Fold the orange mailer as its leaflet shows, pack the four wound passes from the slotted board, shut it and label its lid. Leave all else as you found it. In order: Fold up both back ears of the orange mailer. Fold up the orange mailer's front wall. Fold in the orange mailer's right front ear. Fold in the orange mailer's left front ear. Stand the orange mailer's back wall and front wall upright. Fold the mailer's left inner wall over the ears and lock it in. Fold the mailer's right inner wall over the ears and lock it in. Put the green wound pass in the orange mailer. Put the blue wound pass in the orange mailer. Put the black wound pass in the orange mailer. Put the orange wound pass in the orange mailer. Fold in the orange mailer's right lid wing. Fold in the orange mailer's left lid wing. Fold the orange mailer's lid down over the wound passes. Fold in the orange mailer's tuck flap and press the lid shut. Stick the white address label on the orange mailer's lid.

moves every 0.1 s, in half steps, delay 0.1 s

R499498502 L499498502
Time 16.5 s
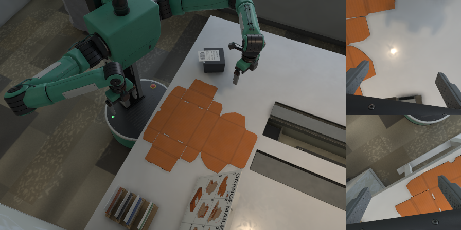C559 R442757416500600500573500569110e351715399 L580764460500600500572500569110e577722553

R499496502 L499496502
R499490502e503490499 L499490502e499494496
R499482504e503482499 L499480502e499484496
R499472504e503472499 L499472504e499474496
R499464502e503466499 L499466504e501468498
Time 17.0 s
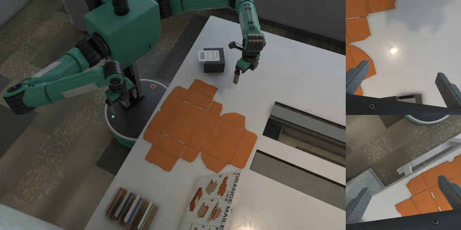C559 R442755416500600500573500569110e351714399 L580762460500600500572500569110e577720553

R499456502e505460497 L499458504e499462496
R499450502e505456497 L499450502e499458496
R499444502e504452499 L499444502e498454493
R499450504e504454499 L499450502e499456496
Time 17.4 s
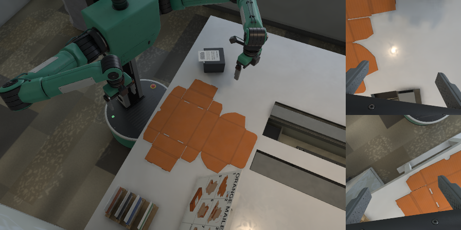C559 R442746416500600500573500569110e351706399 L580753460500600500572500569110e577712553

R499454504e504456499 L499454504e499458496
R499460502e503458499 L499458502e499460496
R499458502e503458499 L499458502e499460496
R499456504e503458499 L499458502e499460496
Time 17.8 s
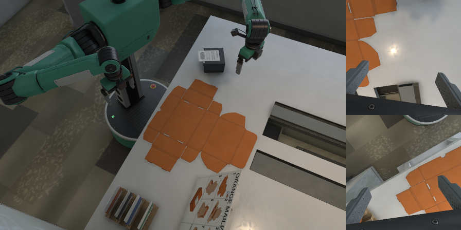C559 R442737416500600500573500569110e351696399 L580743460500600500572500569110e577702553

R499456504e503458499 L499458504e499462496
R499460504e503460499 L499458504e499464496
R499460502e503462497 L499460504e499464496
R499460502e503460497 L499460502e499462496
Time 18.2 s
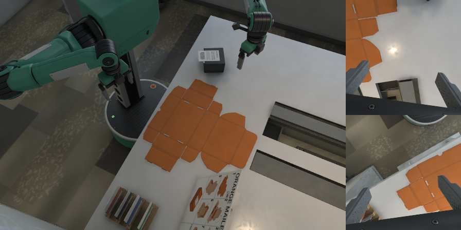C559 R442728416500600500573500569110e351687399 L580735461500600500572500569110e577694553

R499456502e503458499 L497456501e499458496
R499460504e503460499 L497458501e499462496
R499460504e503462499 L499460504e499464496
R499460502e504462499 L499462504e499464496
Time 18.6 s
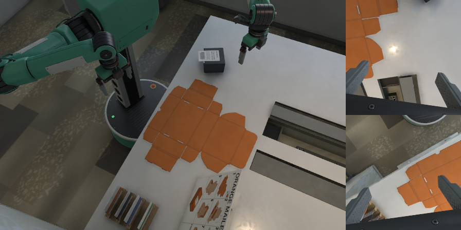C559 R442719416500600500573500569110e351679399 L579726460500600500572500569110e577685553

R499462502e503464497 L499462502e499466496
R499460502e503460497 L499460502e500464494
R497458501e503458499 L499458502e499460496
R499456504e504458499 L499456504e499460496
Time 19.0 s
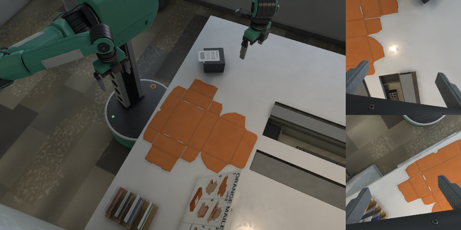C559 R442711416500600500573500569110e351671399 L580718460500600500572500569110e577677553

R499458504e504460499 L499458504e499462496
R499462504e505462497 L499462504e499464496
R499462502e503460497 L499460502e500464494
R499456502e503456499 L499456502e500460494
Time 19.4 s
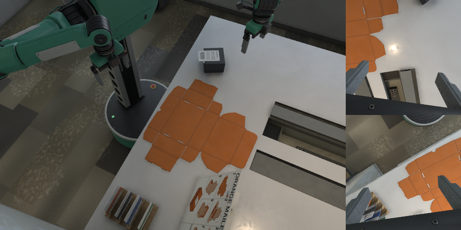C559 R442703416500600500573500569110e351663399 L580710460500600500572500569110e577669553

R499456502e504456499 L499456502e499458496
R499458504e504458499 L499458504e499460496
R499458504e505460497 L499458504e499462496
R499458504e505458497 L499458504e499462496
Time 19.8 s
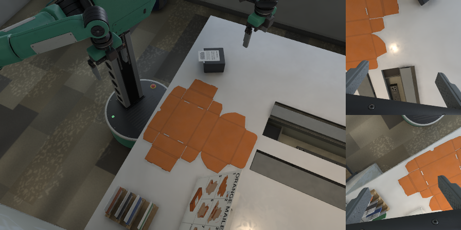C559 R442694416500600500573500569110e351654399 L580701460500600500572500569110e577660553

R499458504e503458499 L499458502e499460496
R499462502e503460499 L499462502e499462496
R499468502e503462497 L497468503e501466496
R499476504e503470497 L497478503e501474496
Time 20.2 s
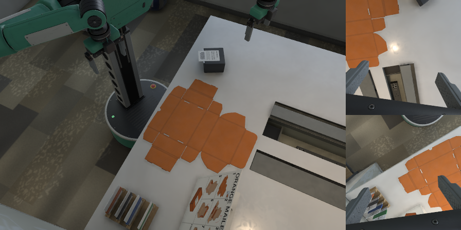C559 R442686416500600500573500569110e351645399 L580693460500600500572500569110e577651553

R499484504e503482499 L499486502e499484496
Le499496496
hold
L499496504
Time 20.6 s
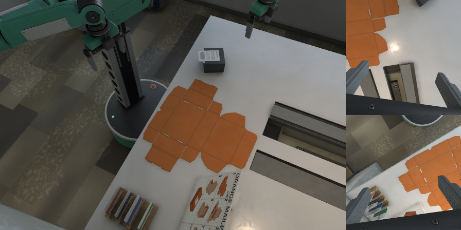C559 R442683416500600500573500569110e351641399 L580690460500600500572500569110e577648553

hold
hold
B500498502
B501489512
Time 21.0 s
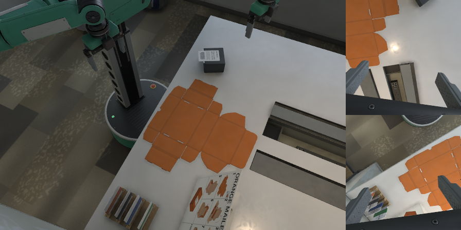C559 R442683416500600500573500569110e351641399 L580690460500600500572500569110e577648553

B504475529
B507461546
B508450558
B509445563
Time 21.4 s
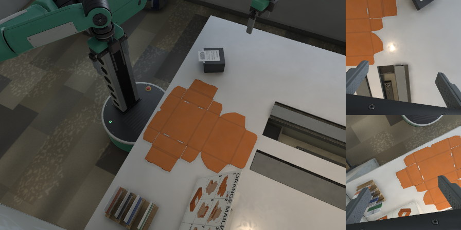C559 R448682410499600500566501576110e357641386 L580690468500600500565500576110e570647557

B510445563
B509452557
B506463545
B503478527
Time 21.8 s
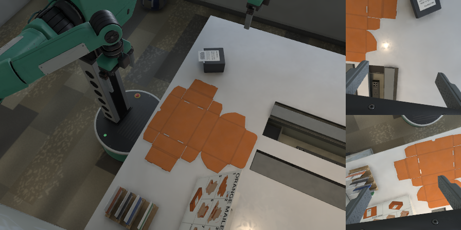C559 R456683395500600501552500586110e373641358 L577689475500600500551499586110e552648564

hold
hold
hold
hold
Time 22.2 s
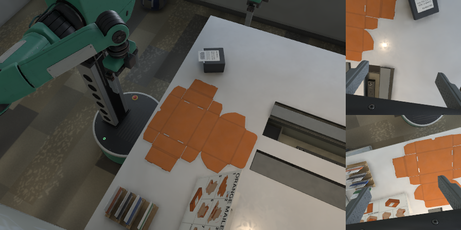C559 R459683396499600500549500587110e378640351 L577690479500600500548500588110e547648567

hold
hold
hold
hold
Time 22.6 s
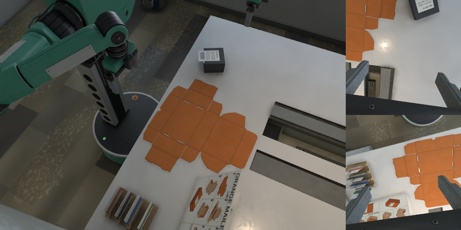C559 R459683395500600500549500587110e378641351 L577690478500600500548500588110e547647566

hold
R498498506
R500500506502502501500 L497498501
R502506513508504500500
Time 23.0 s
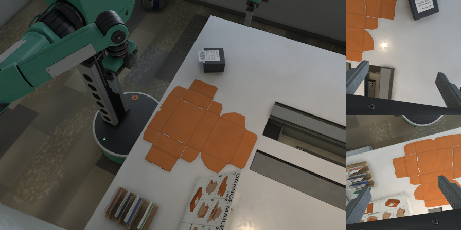C559 R459683395500600500549500587110e378641351 L577690479500600500548500588110e547647566

R507510525515508500500
R508514540523512501500
R513516552529518501500e513504498
R516518564537524503500e513504498
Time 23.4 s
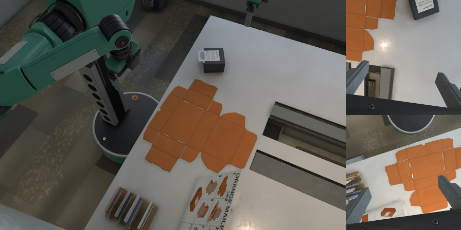C559 R461686401499599513555490583110e379642351 L577690478500600500548500588110e547647566

R517516572542530507500e518506497
R521512580547536510500e521512494
R528506584554542515500e523518493
R536500587561550521500e523520493
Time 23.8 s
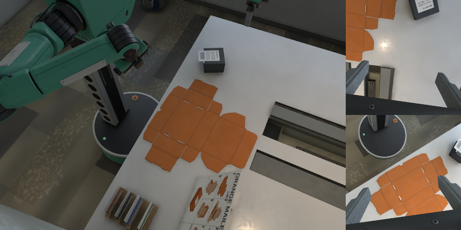C559 R466689417500590543574471561110e382643350 L577690478500600500548500588110e547647566

R545492585563558526500e525518495
R555484578566564535500e525520493
R568480565570570543500e527522494
R582482546572576552500
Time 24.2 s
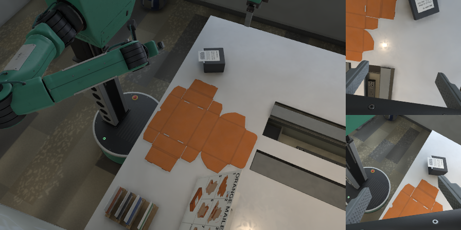C559 R476687433510563577596474510110e387647349 L577690478500600500548500588110e547648566

R595486525572582558500
R606498502573586567500
R617514476575588574500e530534492
R620536450576590578500e533532496
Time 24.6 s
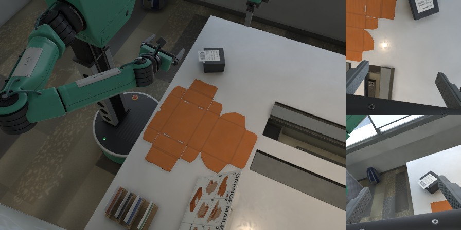C559 R497686437540530587583528452110e392653347 L577690478500600500548500588110e547648566

R615564427573592581500
R604594409572594585500
R585620395571596587500
R558644388567598586500
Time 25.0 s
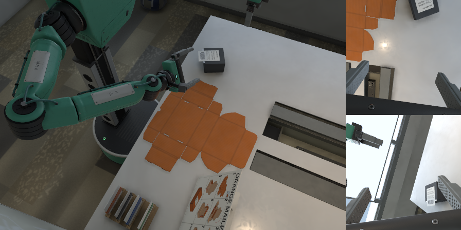C559 R521702421576526560509587451110e398659346 L577690478500600500548500588110e547648566

R531660388564598585500
R505668389562600582500
R485664395559602579500
R470654403556604574500e534548504 Le502504494
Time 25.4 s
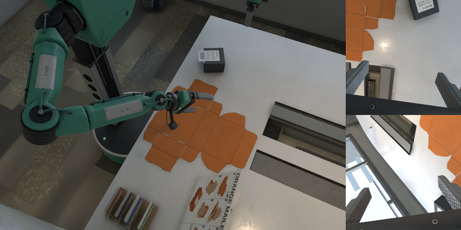C559 R526736397580556521441579514110e404668346 L577690478500600500548500588110e547647566

R463632411552604569500e534550506
R460610420548604561500e537550509
R464584434545602552500e537540509
R468562448541596544500e534540511
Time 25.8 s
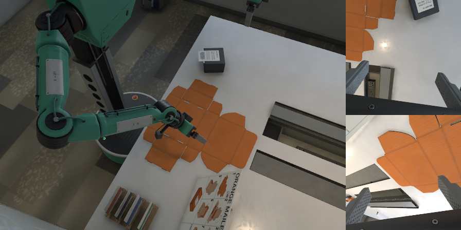C559 R519762379551586497451532581110e409678347 L577690478500600500548500588110e547648566

R474544463536588539500e530540511
R477532474532580533500e527540513
R480524483528570530500e526536512
R482518490525560527500e522532511
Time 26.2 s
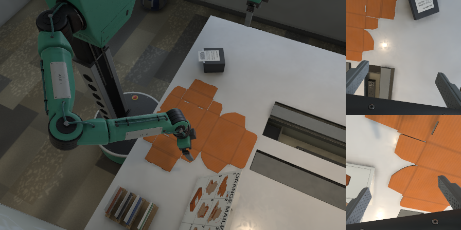C559 R514772371523597497507501600110e414686349 L577690478500600500548500588110e547647566

R484512497520550523500e524522510
R485508500517540518500e520518508
R489504501512530514500e512520508
R491502503509520511500e510518507
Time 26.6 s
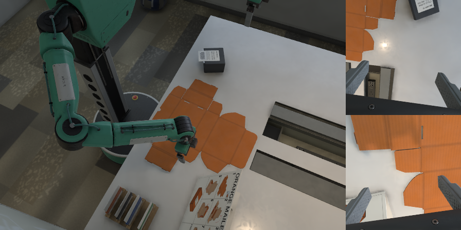C559 R511774370508599507541491591110e417690351 L577690478500600500548500588110e547648566

R494502505505512506500e509510505
hold
hold
hold
hold
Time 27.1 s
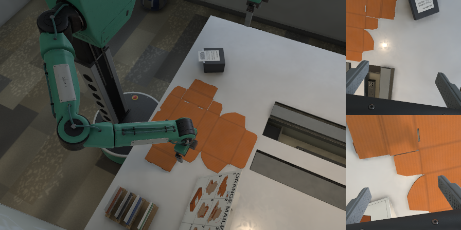C559 R510775371505599509548490587110e418692351 L577690478500600500548500588110e547648566

hold
R496496501
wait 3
R499506504500500500460 L482542484497500501460
R499514504500500500460 L467584465497500501460
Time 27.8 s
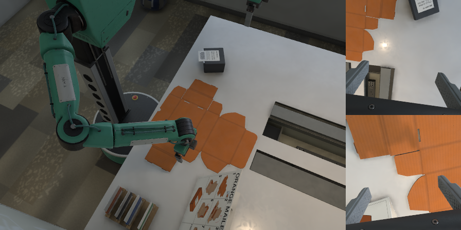C559 R510775371505599509548490587110e418692351 L577690478500600500548500588110e547648566

R497520501500500500460 L458606453497500503460e512542468
R499520497500500500460 L460602452495500503460
R498518499500500500474 L458602453495500503470
R497516503 L457602457496500501500
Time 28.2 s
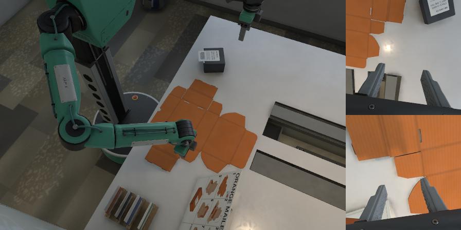C559 R510779371505599509548490587045e418694352 L570709469498600498548503588049e549656562

R499518504 L459602458496500501500e507550458
R499518502 L459602456495500503500e504550459
R499518502 L460602454495500503500e502550453
R499518502 L459602456495500503500
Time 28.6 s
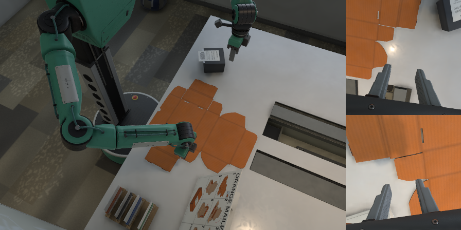C559 R510783371505599509548490587040e419696353 L562732459497600495548506588040e550666554

R497518501 L461602458495500503500
R497516501 L466604462496500501500
R497518503 L473610471496500501500e492564460
R499520504 L479614481e489564461
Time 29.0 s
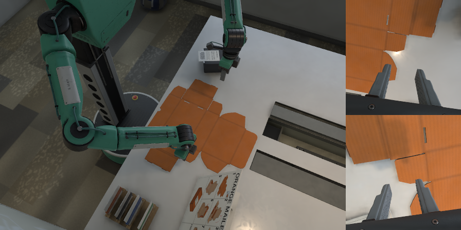C559 R510787371505599509548490587040e420698353 L554754450495600492548509587040e550678545

R499518502 L488614490e487564469
R499518502 L494618498e485564474
R499518502 L497616501
R499516502 L497610503
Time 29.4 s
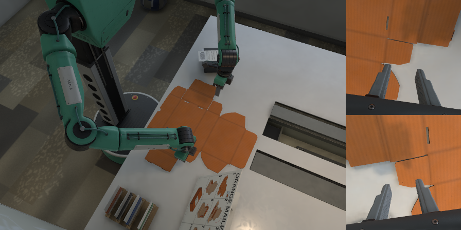C559 R510792371505599509548490587040e421700354 L551779446495599491548510587040e547691539

R499508502 L497568501
L499522504
hold
hold
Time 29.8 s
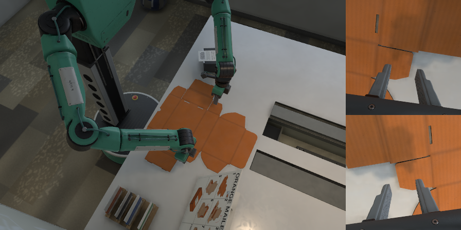C559 R510794371505599509548490587040e421702355 L551794446495599491548510587040e545701536

hold
hold
hold
R501498504 L499496504
hold
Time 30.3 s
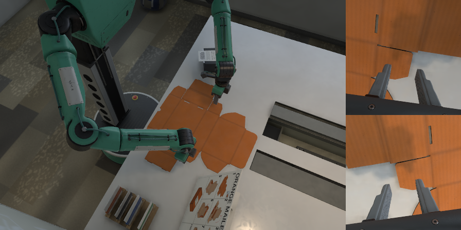C559 R510794371505599509548490587040e421702355 L551794447495599491548510587040e545700536

hold
hold
R497526503 L499522502
R496552505e521522515 L502546501
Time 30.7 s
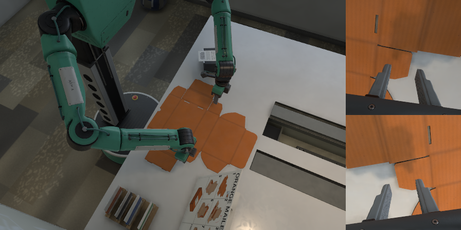C559 R510794371505599509548490587040e421702355 L551794447495599491548511587040e545700537

R498554506 L499550502
R501536504 L501534503
R497518503 L499516504
R497506501
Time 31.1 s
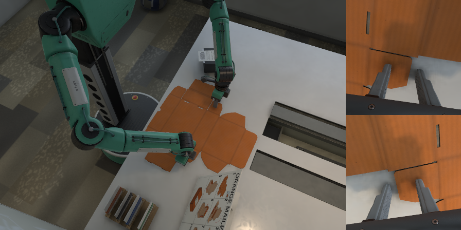C559 R510804371505599509548490587040e424706357 L552802447495599491548510587040e543705534

hold
hold
R501504509 L493506496e497500491
R505502516 L491504489
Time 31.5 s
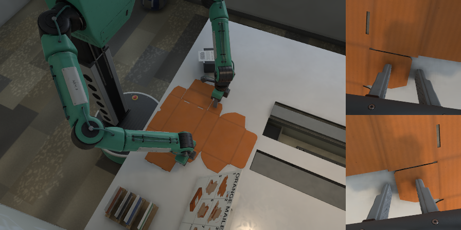C559 R510804371505600509548490587040e424706357 L552802447495599491548510587040e543706534

R510500522 L486502483
R511498524 L484498478
R507492519 L488492486
R502484513 L492484491
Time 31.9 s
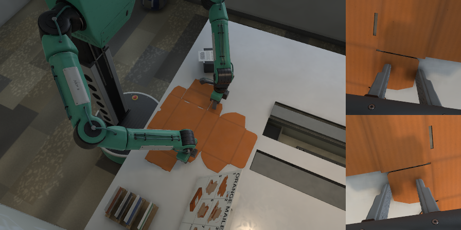C559 R511804374504600508548491587041e426706358 L550802444496600492548509587042e542705531

R504474514 L490474491
R505466516505500497500 L489466488495500503500
R508462521508500494500 L486462485491500503500
R511460526513500493500 L483460480486502506500
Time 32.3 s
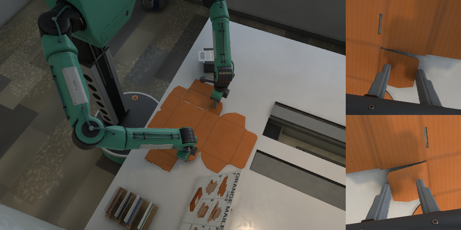C559 R511799374505600509549490587042e425705357 L550798443495600492548509587042e543703532

R515456534520498489500 L479456473479502512500
R520454542526498485500 L474454463474500517500e504498520
R526460556528500484500 L467460450472500516500
R534472567526500485500e506510506 L461470438472500514500
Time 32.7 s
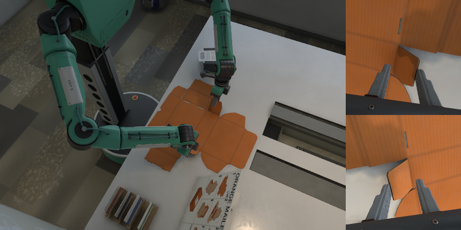C559 R514789380512597521547476585041e421703355 L547788438488597478546524585041e545701536

R536494572523500488500 L456494432477502514500
R536516572522498490500 L458518433479502512500
R530542560520500489500 L465544445482500511500
R522562543520500489500 L473564460482500511500
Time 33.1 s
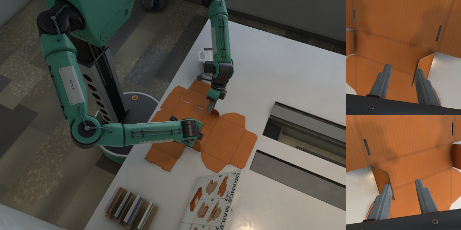C559 R522787394519591536544459580040e424705357 L539785424481591464545541580040e543704533

R519552533518500489500 L480554469482500511500
R509540524514500490500 L484540483485498508500
R501522517 L489522495491498503500
R496502505501500498500 L495500503
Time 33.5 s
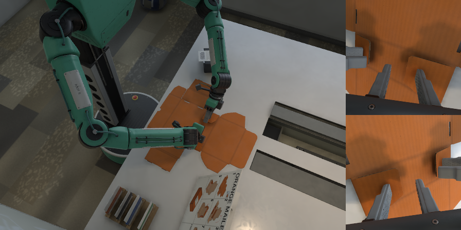C559 R525799399525585546541448575040e425716362 L536797418475585455541552575040e537716530

R488464484487500507500e507464485 L510466522511502493500e519462500
R476430461477500514500e503432470 L522432543525500487500e537422503
R469412444467500517500 L533412556533500483500
R463422444467500519500 L531420562533500483500
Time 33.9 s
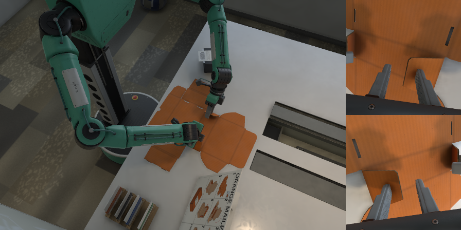C559 R522790394520591536544458580040e424709359 L539788424480591464544541580040e541709531

R476450463479500512500 L520448544521500488500
R492480487492500506500 L509480519510500495500
hold
hold
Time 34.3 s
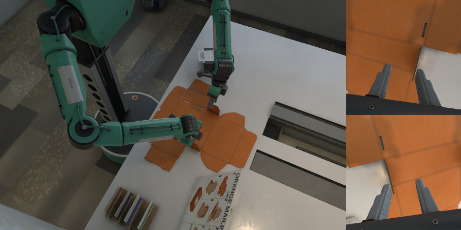C559 R518781388513596524546472584040e423700355 L542780431487596476546528584040e545698533

hold
R497496503
R496496505500500500540 L498496506500500500460
R483498520499520502540
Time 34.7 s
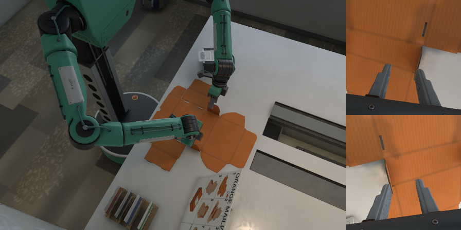C559 R518781387513596524546472584040e424700355 L543780430487596476546528584039e545698533

R462500547498548508540 L499498502
R446500565497566510540
R443500570497572510527e485500495
R441500569498574512500e494506500
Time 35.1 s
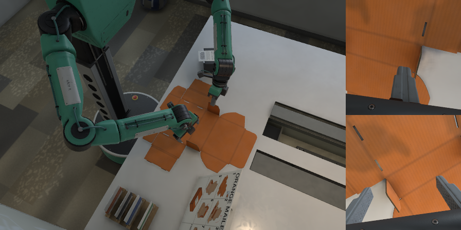C559 R511781397516597517574477563110e420699354 L543780431486596476546527584000e545698533

R441500568498574512500e497512503
R441502569498574512500e502522507 L472502483494514505500
R441502569498574512500e507526511 L431504451488536511500
R441502568498574512500e512532514 L402506432483550514500
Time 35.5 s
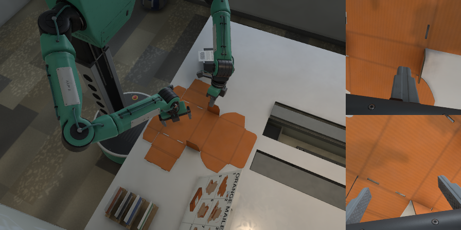C559 R498782411514599507598485516110e418701354 L539780428482595475552531580000e544698532

R440502565496574511500e516534517 L395508427483556516500
R445512562497570510500e516542522 L408528438485548514500
R451526556497564510500e513554527 L433558454488534511500
R464558541498546508500e491584537 L459586477492518506500
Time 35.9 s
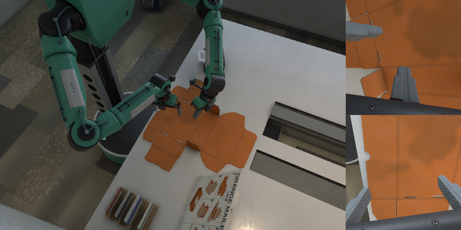C559 R487784424508600499593492465110e420709357 L519785413463589475572545553000e537707518

R482592526499522504500e464612549 L483598493
R491598514e453604550 L496586501
R494578505e462574541 L499560504
R499546502e478540524 L499534504
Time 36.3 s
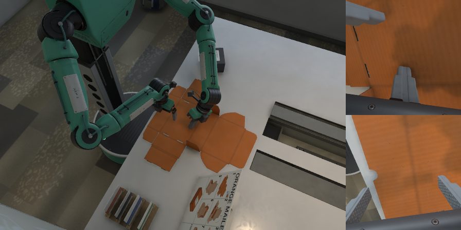C559 R483801429505600497587494451110e414729366 L516802411460588474574548548000e528719512

Re493518510
hold
R503510497
hold
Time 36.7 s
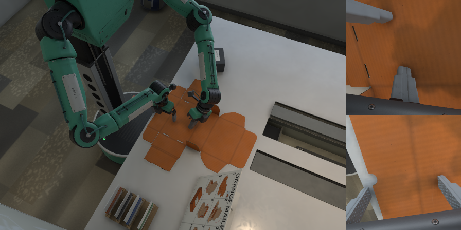C559 R482804429504600498587496452110e412733369 L516802411460588473574548548000e527720511

R506508495
R513506493497500495500
R520504489 L496534505
R527502487496500492500 L494536506
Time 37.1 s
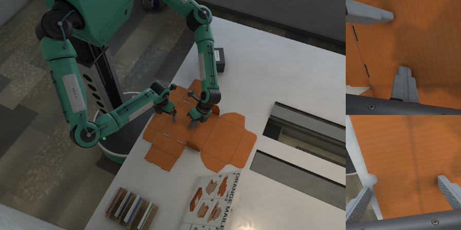C559 R482804429503600498588497452110e412734369 L516802411460588473574548548000e527720511

R524498489 L491538508
R518492491
R518484491498502493500
R518478491499502496500
